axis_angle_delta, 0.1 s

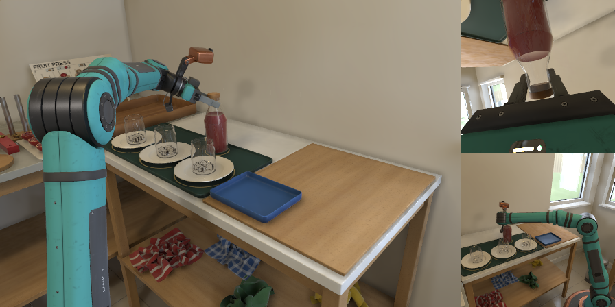R 833 317 185, 67 -55 -49, 63 77 0, 41. Camera -60 -451 500, 72 57 -40, 61 -79 -4

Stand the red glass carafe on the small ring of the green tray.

position: 0.0 0.0 0.0; rotation: -0.76 0.65 0.01 0.1; gripper: 7.5
